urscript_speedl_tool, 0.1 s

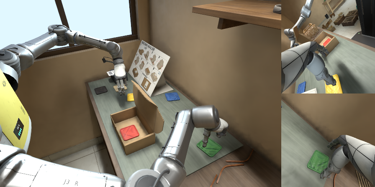R 286 608 491, 1 100 0, 83 -1 55, 95, tips 10 -4 134, 26 107 136, 7 107 135, -11 43 72. L -156 560 864, 6 100 -1, -20 2 98, 96, tips 9 5 134, 26 -107 135, 7 -107 136, -11 -44 71. Base. Camera 690, -3 58 82, 100 6 0

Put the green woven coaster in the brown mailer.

speedl(in_tool([0.000, 0.000, 0.000, 0.00, 0.00, 0.00]), a=5) # right
rq_move(21) # right
set_thumb([0.000, 0.000, 0.000]) # right
set_index([0.000, 0.000, 0.000]) # right
set_middle([0.000, 0.000, 0.000]) # right
set_ring([0.000, 0.000, 0.000]) # right
speedl(in_tool([-0.160, 0.123, 0.074, 0.01, 0.15, 0.44]), a=5) # left
rq_move(17) # left
set_thumb([0.000, 0.000, 0.000]) # left
set_index([0.000, 0.000, 0.000]) # left
set_middle([0.000, 0.000, 0.000]) # left
set_ring([0.000, 0.000, 0.000]) # left
set_base([0.000, 0.000, 0.00])
